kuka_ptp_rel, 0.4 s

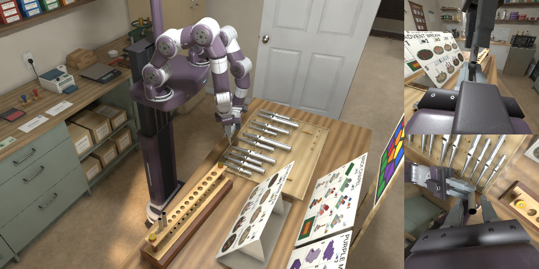R joints -8 28 27 116 66 21 85, 357 -77 269, -3 32 -95, 62 -74 -27, 41. L joints -7 68 62 60 -69 -98 -17, 356 -52 213, 27 -96 8, -95 -28 -13, 16. Torso joints 974. Base. Camera 810 -1109 1147, -38 67 -63, 87 49 0

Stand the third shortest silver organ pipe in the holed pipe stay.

R: PTP_REL {A1 -0.03, A2 0.13, A3 -0.23, A4 0.06, A5 -0.31, A6 0.05, A7 0.34}
R: GRIP(8.4)
L: PTP_REL {A1 -0.07, A2 -0.04, A3 0.00, A4 0.04, A5 0.08, A6 0.02, A7 0.03}
L: GRIP(9.2)
